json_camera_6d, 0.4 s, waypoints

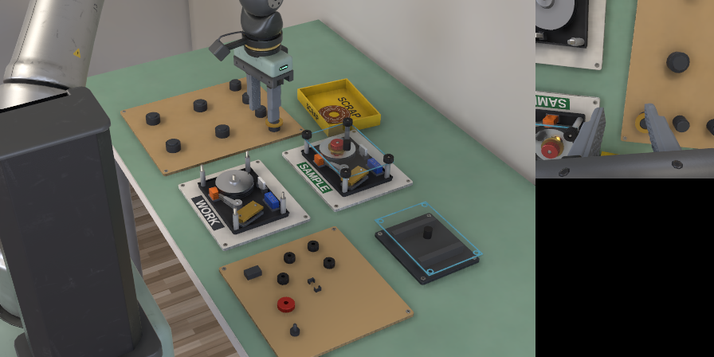R -7 -126 1454, 2 80 59, -63 -45 63, 43. Base. Camera 1657, -2 -80 -60
{"arm": {"position": [-0.007, -0.126, 1.454], "rotation": [-0.780, 0.384, -0.495, -0.626, -0.454, 0.634], "gripper": 0.043}, "base": [0.000, 0.000, 0.000]}

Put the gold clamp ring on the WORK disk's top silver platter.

{"arm": {"position": [0.012, -0.128, 1.516], "rotation": [-0.779, 0.387, -0.493, -0.627, -0.457, 0.631], "gripper": 0.043}, "base": [0.000, 0.000, 0.000]}
